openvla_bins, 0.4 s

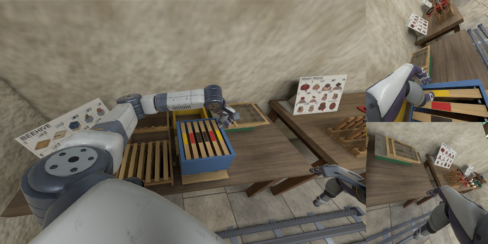R 445 212 406, 0 69 72, 58 -59 56, 96, tips 15 -12 123, 24 106 124, 7 107 125, -10 40 66, -22 39 60. L 206 14 619, 0 70 72, -84 39 -38, 26, tips 15 -26 124, 24 -67 125, 7 -68 125, -10 -40 66, -22 -39 60. Base. Head 36 46. Camera 743, 0 -70 -72

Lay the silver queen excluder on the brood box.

128 128 128 128 128 128 255 128 128 128 128 128 128 128 128 128 128 128 128 128 128 128 128 128 128 128 128 128 89 164 105 118 130 93 124 128 103 131 127 124 151 128 129 136 128 128 128 128 128
